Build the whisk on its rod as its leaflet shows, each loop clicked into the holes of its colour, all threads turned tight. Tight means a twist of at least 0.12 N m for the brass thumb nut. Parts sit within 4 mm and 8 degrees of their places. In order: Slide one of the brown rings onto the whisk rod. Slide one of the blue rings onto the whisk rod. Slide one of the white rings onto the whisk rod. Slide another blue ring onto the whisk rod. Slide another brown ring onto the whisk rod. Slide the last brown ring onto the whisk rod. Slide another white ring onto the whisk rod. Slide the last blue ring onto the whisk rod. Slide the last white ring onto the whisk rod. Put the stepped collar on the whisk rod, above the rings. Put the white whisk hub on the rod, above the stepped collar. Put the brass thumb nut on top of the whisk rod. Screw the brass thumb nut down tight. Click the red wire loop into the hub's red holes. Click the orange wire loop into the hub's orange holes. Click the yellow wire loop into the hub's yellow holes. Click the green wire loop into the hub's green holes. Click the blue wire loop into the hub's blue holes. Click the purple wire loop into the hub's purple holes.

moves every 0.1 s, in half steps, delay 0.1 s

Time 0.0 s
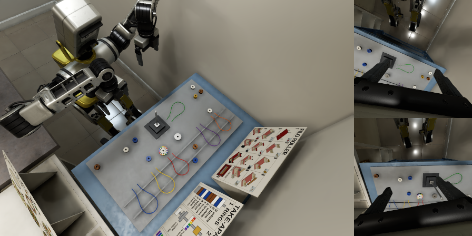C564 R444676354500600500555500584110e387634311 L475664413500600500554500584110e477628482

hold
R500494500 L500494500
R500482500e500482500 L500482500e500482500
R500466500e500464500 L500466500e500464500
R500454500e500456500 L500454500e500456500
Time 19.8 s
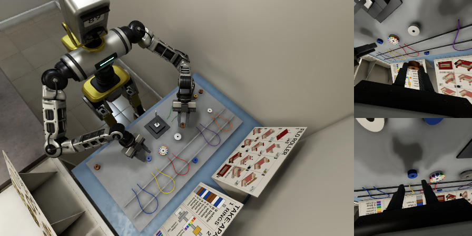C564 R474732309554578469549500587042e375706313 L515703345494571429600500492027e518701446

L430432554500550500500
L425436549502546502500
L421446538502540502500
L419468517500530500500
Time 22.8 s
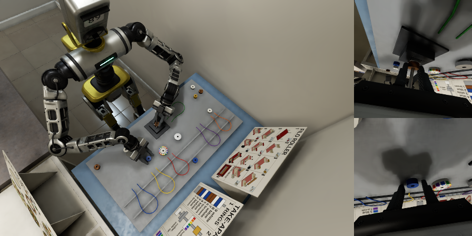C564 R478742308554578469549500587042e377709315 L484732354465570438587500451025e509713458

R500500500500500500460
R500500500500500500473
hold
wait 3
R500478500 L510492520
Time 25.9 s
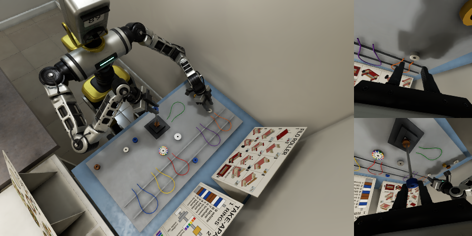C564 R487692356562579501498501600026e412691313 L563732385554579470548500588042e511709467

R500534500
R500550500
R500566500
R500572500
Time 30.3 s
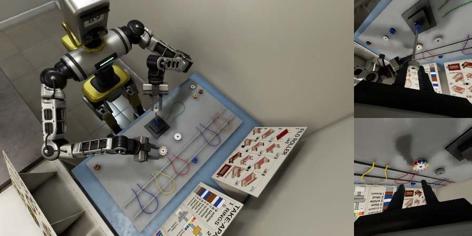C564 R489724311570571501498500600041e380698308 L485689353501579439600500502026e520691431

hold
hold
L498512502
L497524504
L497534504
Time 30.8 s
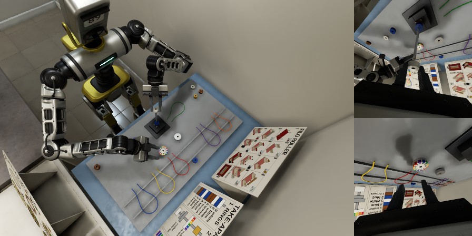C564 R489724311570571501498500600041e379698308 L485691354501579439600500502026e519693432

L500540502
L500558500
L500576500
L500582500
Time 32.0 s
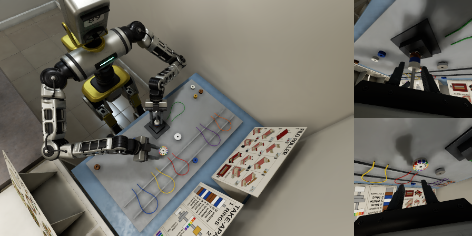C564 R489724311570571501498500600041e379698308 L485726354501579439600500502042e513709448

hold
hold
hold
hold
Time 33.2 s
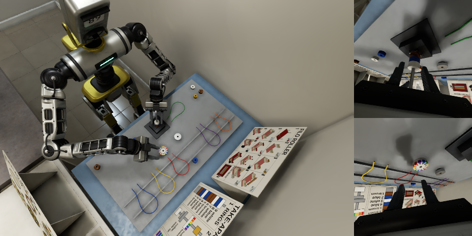C564 R489724311570571501498500600041e380698308 L485726354501579439600500502042e495725445

hold
hold
R484506511500512500500 L500492522
R462510525502524502500 L501482549
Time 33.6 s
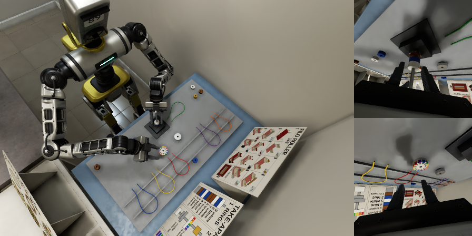C564 R488725312570571499502500600041e378698308 L485725356501579439600500502042e495725446

R443512540503536507500 L507478571500498500500
R430516547502546509500 L522478578500490500500
R420520554502552509500 L559492562500474500500e505496560
R416520555503554507500 L598506541500460500500e500496551
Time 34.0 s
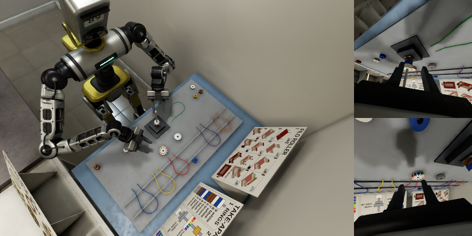C564 R473728323562575478534499594041e372704311 L491722371507579439599500512042e497724459

R418520553503554507500 L616514533500454500500
R421518550502550509500 L617516535500452500500
R437514541503540507500e517532526 L614516543502450500500
R458510528501528504500 L610514552500448500500
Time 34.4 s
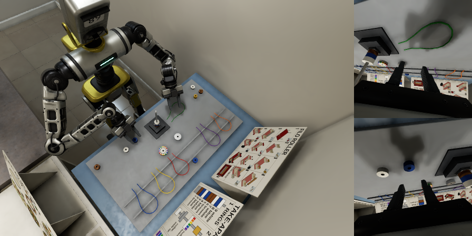C564 R456731333548578460565499576041e373712318 L517725379528579446589500546042e497722468

R479506514 L601516567500446498500
L591516579500446498500
R498502500500500502500 L580516589500446500500
L571516597500444500500
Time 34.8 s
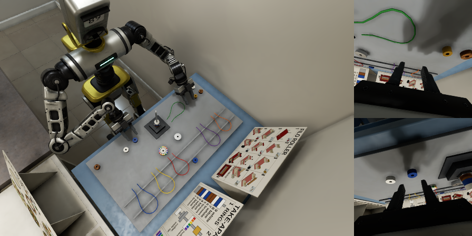C564 R453732335545579457569500572041e374714319 L538728396547579461563501578042e494722477

L562516602502446498500
L554516600502450498500
L539512581500460500500
L526508556500474500500
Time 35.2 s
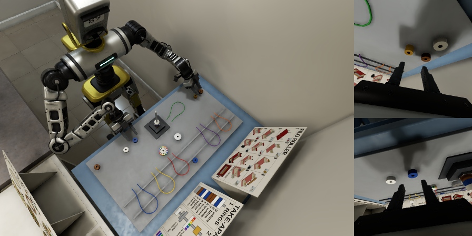C564 R453732335544579457569500572041e374714319 L549731417558579481530500595042e489721484

L513504527502486500500
hold
hold
hold
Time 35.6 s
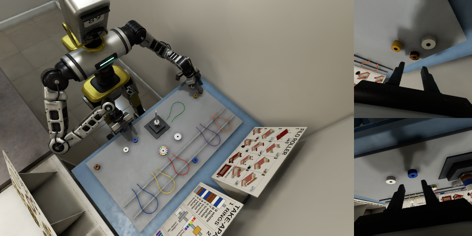C564 R453732335544579457569500572041e374714319 L551732420559579485524500597042e488721485

R507514497 L500500500
R514530492
R514536491
R512536490
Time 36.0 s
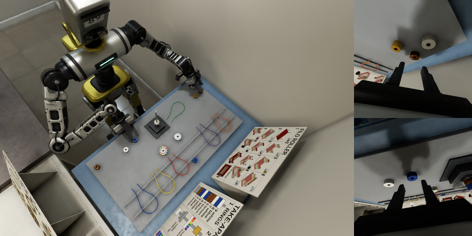C564 R456737334544579457569500572041e373715320 L551732420559579485524500597042e488721485

R509528494
R505518497
hold
hold
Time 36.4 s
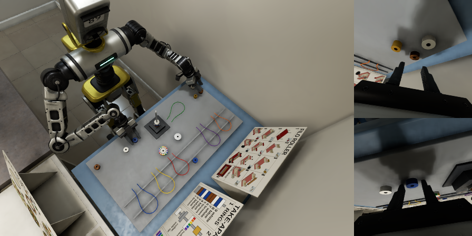C564 R457742333544579457569500572041e372715321 L551732420559579485524500597042e488721485

hold
R500500500500500500460
R500500500500500500460
R500500500500500500473
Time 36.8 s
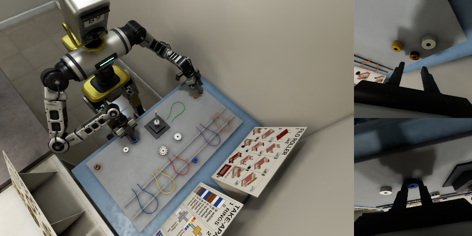C564 R457742333544579457569500572027e372715321 L551732420559579485524500597042e488721485

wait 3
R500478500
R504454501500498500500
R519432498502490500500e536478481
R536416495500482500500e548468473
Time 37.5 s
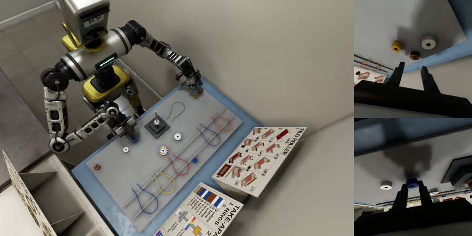C564 R458735333545579458568500573027e376713318 L551732420559579485524500597042e488721485

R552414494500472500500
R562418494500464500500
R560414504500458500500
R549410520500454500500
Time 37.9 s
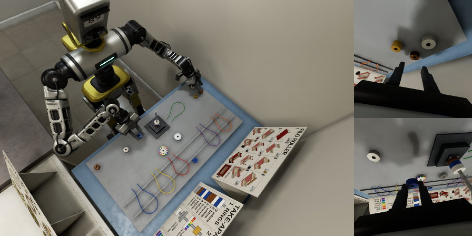C564 R470716332553579470549500587027e388704312 L551732420559579485524500597042e488721485

R529410540500454500500
R509414557500456500500e544454484
R503420570500458500500e542440482
R506432573502464500500e544432484
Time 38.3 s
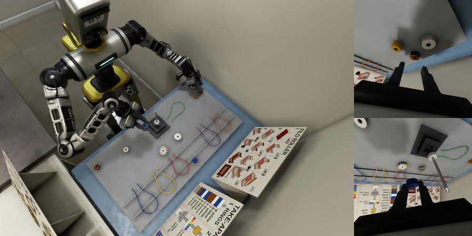C564 R475696342560579489517501599027e399693309 L551732420559579485524500597042e488721485

R531460563502474500500e548444495
R552486549500484500500e553468510
R553500531500492500500
R544506517
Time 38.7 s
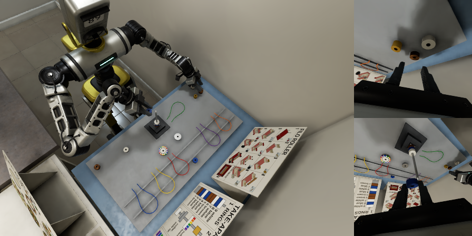C564 R482689354561579500499500600027e410685310 L551732420559579485524500597042e488721485

R523504507
R506502501
R500500500
hold
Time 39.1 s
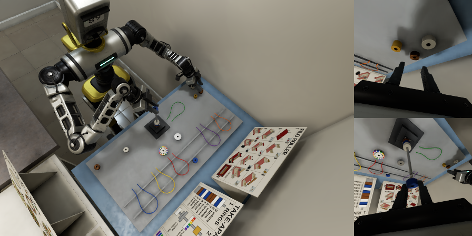C564 R487690356561579501499500600027e412685311 L551732420559579485524500597042e488721485

R500502500
R502512500
R502522500
R502530500
R500536500
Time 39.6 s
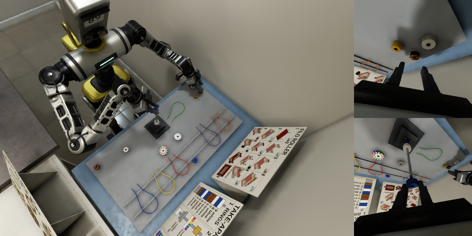C564 R487693356561579501499500600027e410687311 L551732420559579485524500597042e488721485

R498552500
R500568500 L500502500
R500576500 L506514499
R500578500 L513528496
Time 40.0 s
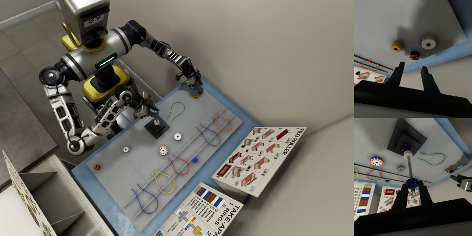C564 R487706356561579501499500600027e405695312 L551732420559579485524500597042e488721485

R498572500 L517536497498500498500
R498562500 L517538497
R500544500 L510528500
R500526500 L504516499
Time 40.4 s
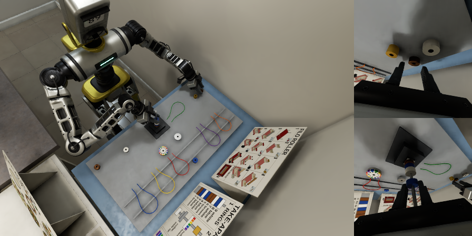C564 R487721356561579501499500600027e400702314 L555740420560579485524500597042e486723485

R500512500 L500508500
hold
L500500500
R500500502500500500515 L500500500500500500460
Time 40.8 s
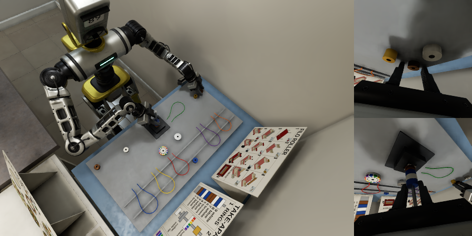C564 R487723356561579501499500600027e399703314 L555742420560578485524500597042e485723485

L500500500500500500460
R500500500 L500500500500500500472
hold
hold
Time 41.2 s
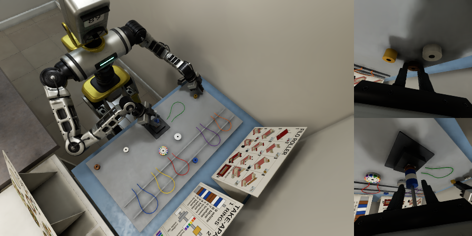C564 R487723356561579501499500600042e399703314 L555742420560578485524500597025e485723485

hold
Re499512506
R500498500e497536524
Re498556542
Re498560553
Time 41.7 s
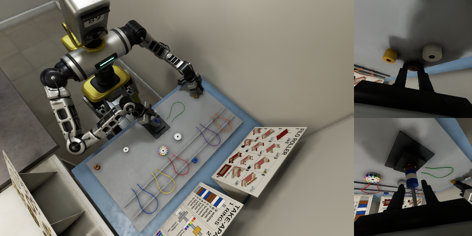C564 R487723356561579501498500600042e399710319 L555742420560578485524500597025e485723485

Re499556555
Re501552559
Re504550564
R500502500e505542560
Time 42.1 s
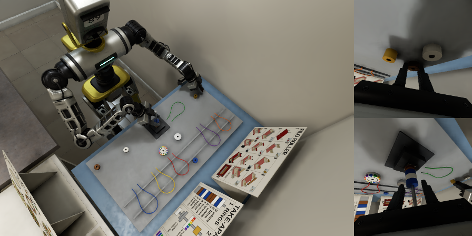C564 R487723356561579501498500600042e399721332 L555742420560578485524500597025e485723485

Re503522535
hold
hold
hold
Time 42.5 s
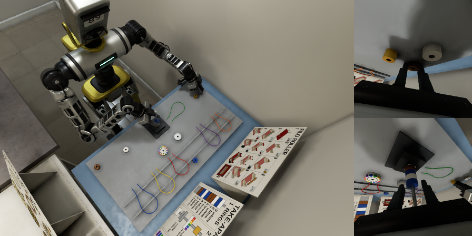C564 R487723356561579501499500600042e400724337 L555742420560578485524500597025e485723485

R478492500 L498474500500502500500
R451482499 L493448495500506500500
R430476492500502500500 L474428477500518500500
R422478481500508500500 L454422456500534500500
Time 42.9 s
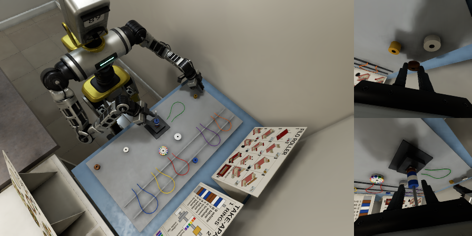C564 R478720355561579500499500600042e394725335 L552732417559578481531500595025e489721485

R427492447500522500500 L435428438502548500500
R437506414500534500500 L424436430502558502500
R443512397500542500500 L418440427500560502500
R443514395500544500500 L416442427500560500500
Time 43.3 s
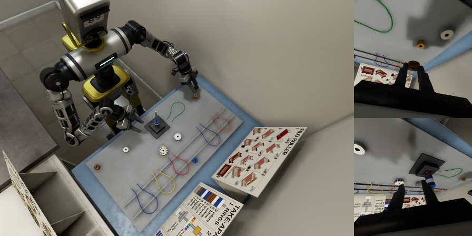C564 R463720339560579486523500597042e378725332 L536717403547579459566500575025e497717481

R443514397500544500500 L415442426500562500500e551476459
R439516396500548502500 L415442426500562502500e563458461
R432518401500552502500e445500512 L416442429500562502500e567446458
R426518410500556500500 L414442430500562502500e563444447
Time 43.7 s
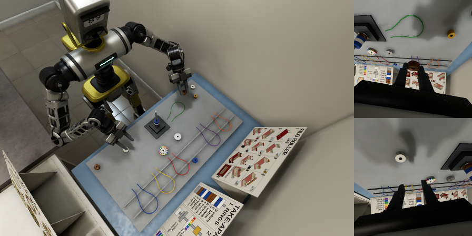C564 R449723316551579466556500583042e364724332 L518704387524579443593499537025e511709472

R421518425498560500500 L411440432500562502500e553452429
R416520439498562500500 L413442432500560502500e543454417
R415522453500562500500 L416448429500554502500e532458408
R415520465500562502500 L420458427498548502500
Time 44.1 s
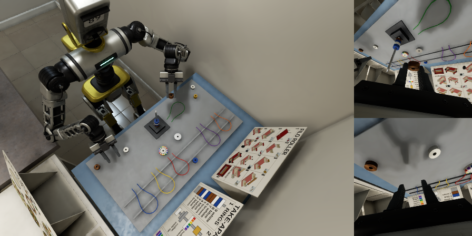C564 R430727302530579446587500549042e354725338 L499691372497579439600499494025e520698454

R415520477500560502500 L431476425498534500500
R417520488500558500500 L445494428500520500500
R434516495500546500500 L459502439500510502500
R455510499500532500500 L472506454
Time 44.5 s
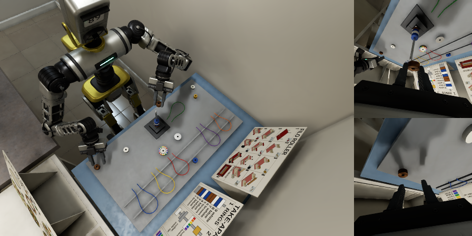C564 R413731298506579439600500509042e350727346 L486689357485579441597500475025e519696435

R478504500500518502500 L487506475498500500500
hold
hold
hold
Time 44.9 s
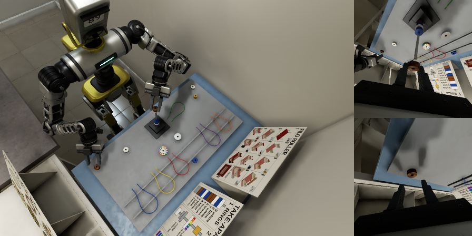C564 R410732298500579438600500501042e351727347 L484689354485579440597499475025e518696432

L500512498
L503524496
L503528496
L500530498
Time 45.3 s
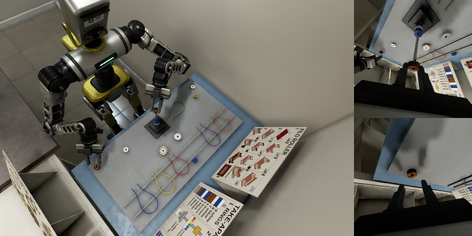C564 R410732298500579438600501501042e351727347 L484694353485579440597500475025e517698434

L500544500
R500504500 L500562502
R502518492 L502592502
R503528486 L502578498
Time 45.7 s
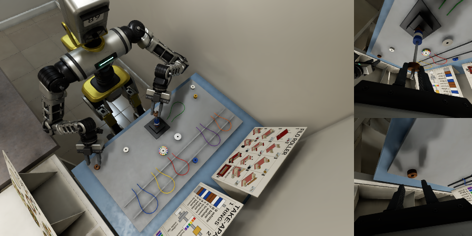C564 R410734298500579439600501501042e350727347 L484706353485579440597500475025e515705441

R499534485 L500564500
R501536486 L500556500
R502528490 L502542500
R501518496 L500526500
